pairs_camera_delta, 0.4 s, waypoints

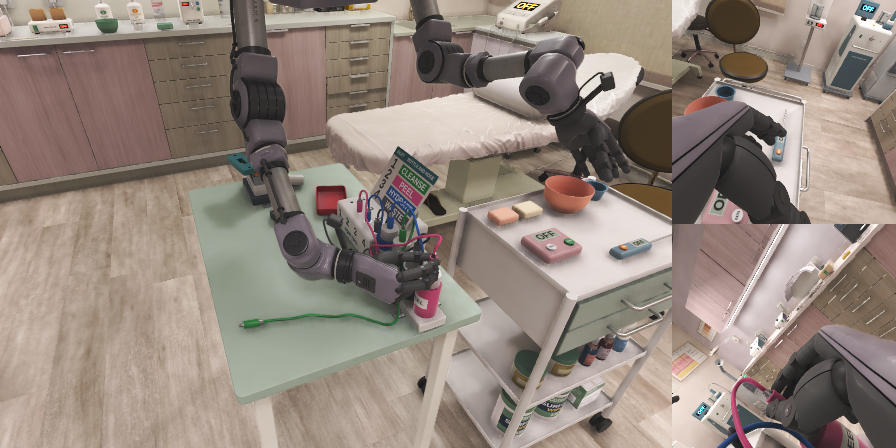R 168 70 737, 94 -18 28, 33 50 -80, 8, tips 17 33 125, 21 56 125, 5 55 125, -12 43 56, -28 40 51. L 528 -97 780, 36 93 -10, -68 19 -71, 96, tips 15 12 123, 26 -105 124, 5 -106 125, -16 -106 122, -40 -102 103. Base. Camera 623, 0 -82 -57

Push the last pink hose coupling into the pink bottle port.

R: position x=-1 y=+3 z=+6 rotation rx=+0.0 ry=-0.2 rz=+0.3 grip=-8 thumb thumb_x=+4 thumb_y=+38 thumb_z=-19 index index_x=-2 index_y=-22 index_z=-11 middle middle_x=+0 middle_y=-17 middle_z=-10 ring ring_x=+0 ring_y=+0 ring_z=+0 little little_x=+0 little_y=+0 little_z=+0 | L: position x=+0 y=+0 z=+1 | base forward=+0 left=+0 turn_left=+0.0
